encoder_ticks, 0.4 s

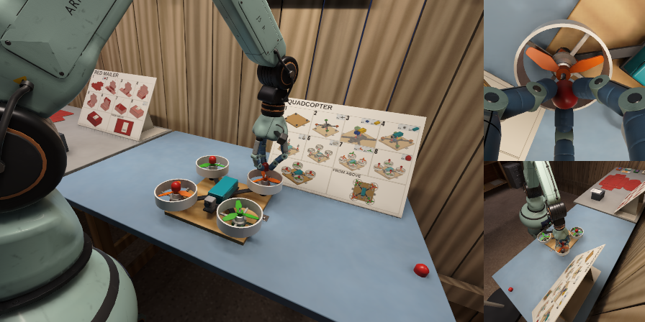R joints 26 22 105 7 44 -125, 414 -206 112, 1 0 -100, -9 100 0, 18, tips 0 -16 146, 15 8 146, -16 9 146. Torso joints 218. Base. Camera -148 -355 406, 83 33 -45, 40 -91 7
2341,2295,3241,2122,2550,625,18,0,-16,146,15,8,146,-16,9,146,218,0,0,2048

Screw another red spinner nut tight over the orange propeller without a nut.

2347,2296,3248,2117,2543,588,3,0,-3,139,-3,-1,135,1,-1,136,218,0,0,2048
